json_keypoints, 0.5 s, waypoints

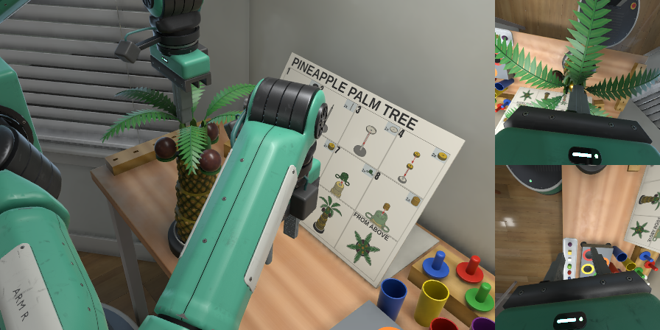R 327 -522 242, 0 0 -100, 98 18 0, 51. L 362 -251 307, 0 0 -100, 7 100 0, 0. Camera -1 -835 727, 52 60 -61, 76 -65 0
{"right": {"points": [327.2, -522.0, 362.0, 291.8, -528.1, 242.1, 362.1, -515.6, 242.0]}, "left": {"points": [362.2, -251.0, 427.2, 363.0, -241.1, 307.2, 361.6, -261.0, 307.2]}}

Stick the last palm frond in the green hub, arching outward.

{"right": {"points": [327.5, -521.8, 361.8, 292.2, -528.0, 241.9, 362.5, -515.5, 241.8]}, "left": {"points": [362.4, -251.6, 416.2, 363.3, -241.4, 296.2, 361.9, -261.5, 296.1]}}
